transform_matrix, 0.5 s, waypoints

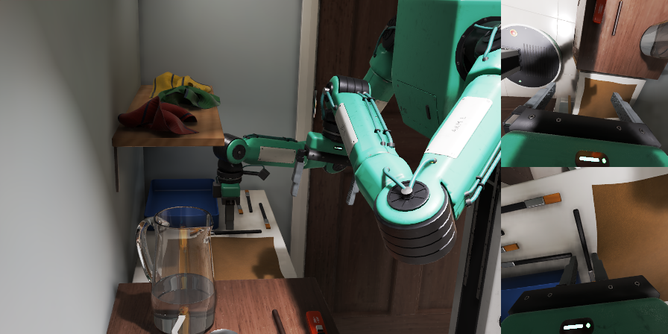R 544 -203 32, 0 0 -100, 0 100 0, 28. L 374 132 234, 18 0 -98, 98 0 18, 110. Base. Camera 640 1175 618, -10 -95 -30, -99 10 2
right matrix: -1.000 0.000 -0.001 0.544 0.000 1.000 -0.004 -0.203 0.001 -0.004 -1.000 0.032; gripper: 0.028
left matrix: -0.004 0.984 0.176 0.374 1.000 0.004 0.002 0.132 0.001 0.176 -0.984 0.234; gripper: 0.110
base: 0.000 0.000 0.000

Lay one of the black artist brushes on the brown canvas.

right matrix: -1.000 0.000 -0.001 0.544 0.001 1.000 -0.004 -0.199 0.001 -0.004 -1.000 0.009
left matrix: -0.004 0.984 0.177 0.374 1.000 0.004 0.002 0.132 0.001 0.177 -0.984 0.234
